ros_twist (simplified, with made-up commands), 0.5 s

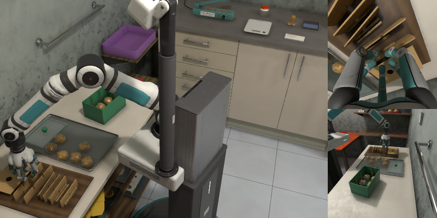R 504 431 83, 0 0 -100, 97 26 0, 32, tips 0 -24 147, 23 -8 147, 14 19 147, -14 19 146, -23 -8 146. Base. Camera -548 920 1223, 45 -65 -62, -82 -57 0

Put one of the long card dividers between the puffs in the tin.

twist: {linear: {x: 0.000, y: 0.001, z: -0.001}, angular: {x: -0.01, y: 0.00, z: 0.01}}
gripper: {position: 0.032}
thumb: {thumb_x: 0.000, thumb_y: 0.000, thumb_z: 0.000}
index: {index_x: 0.000, index_y: 0.000, index_z: 0.000}
middle: {middle_x: 0.000, middle_y: 0.000, middle_z: 0.000}
ring: {ring_x: 0.000, ring_y: 0.000, ring_z: 0.000}
little: {little_x: 0.000, little_y: 0.000, little_z: 0.000}
cmd_vel: {linear: {x: 0.000, y: 0.000}, angular: {z: 0.000}}
